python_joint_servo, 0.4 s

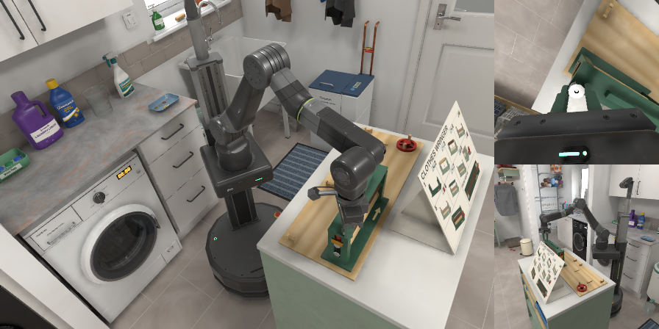R joints -20 47 56 0 76 130, 667 157 188, 0 0 -100, -94 34 0, 29. Torso joints 494. Base. Camera 1128 -175 937, -74 15 -66, 33 93 -15
arm.servo_j([-0.355, 0.823, 0.977, 0.004, 1.335, 2.276])
arm.gripper.move(0.029)
torso.move(0.494)
base.move(0.000, 0.000, 0.000)

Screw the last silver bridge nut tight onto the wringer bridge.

arm.servo_j([-0.352, 0.823, 0.974, 0.010, 1.341, 2.948])
arm.gripper.move(0.044)
